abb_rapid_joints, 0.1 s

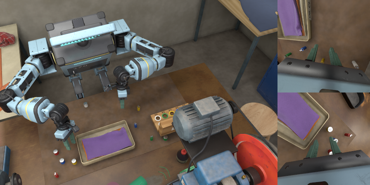R joints 128 42 -85 96 76 -86 3, 627 -221 94, 34 -2 -94, 74 -61 28, 37. L joints 128 38 -82 120 85 -89 -20, 479 109 92, 20 -13 -97, -95 20 -23, 38. Torso joints 264. Base. Camera 1292 -89 1239, -58 22 -78, 37 93 -1
T_ROB_R: MoveAbsJ [128.5,41.6,-84.9,96.4,75.7,-85.9,2.6], vmax, fine, tool0;
T_ROB_R: g_MoveTo 37.5;
T_ROB_L: MoveAbsJ [127.8,37.9,-81.8,120.1,85.5,-88.6,-20.3], vmax, fine, tool0;
T_ROB_L: g_MoveTo 38.0;
Set_torso [263.8];
Set_base [0.0,0.0,0.0];

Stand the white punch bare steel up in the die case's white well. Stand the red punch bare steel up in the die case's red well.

T_ROB_R: MoveAbsJ [127.7,41.6,-83.8,92.2,76.5,-85.8,6.0], vmax, fine, tool0;
T_ROB_L: MoveAbsJ [126.9,41.2,-80.4,122.7,89.1,-88.3,-23.2], vmax, fine, tool0;
Set_base [0.0,0.2,0.0];
